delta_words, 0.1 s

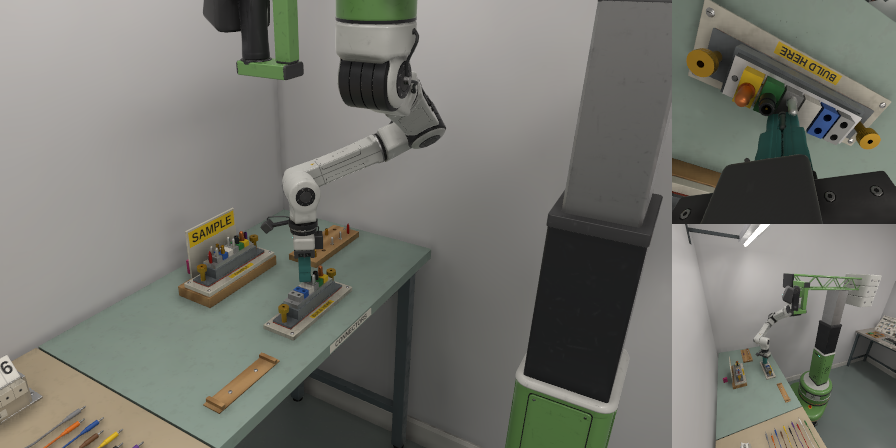R -82 726 1243, 0 100 0, 8 0 -100, 6. Base. Camera 1614, 0 43 90, 100 1 0

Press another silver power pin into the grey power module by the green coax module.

R down 5 close 6 B500500500
